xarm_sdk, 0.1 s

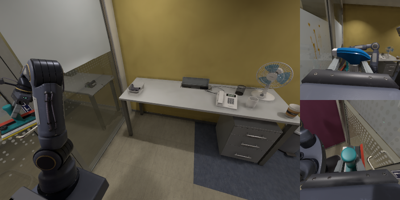R 383 -266 1220, 21 68 -71, 95 -30 0, 30. L 358 145 1532, 0 -100 -1, -100 0 -6, 56. Base. Camera -454 -57 1607, 30 -76 -58, -94 -33 -6
right.set_servo_cartesian([382.7, -266.5, 1220.0, -179.7, -45.1, 72.3])
right.set_gripper_position(233)
left.set_servo_cartesian([357.9, 144.6, 1531.6, -95.9, -86.7, -174.1])
left.set_gripper_position(432)
base.move(0.0, 0.0, 0.0)

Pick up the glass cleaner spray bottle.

right.set_servo_cartesian([381.8, -266.8, 1223.3, -182.5, -45.8, 74.8])
right.set_gripper_position(0)
left.set_servo_cartesian([359.5, 136.1, 1535.0, -95.9, -86.8, -174.1])
left.set_gripper_position(420)
base.move(-0.1, -0.1, 0.0)
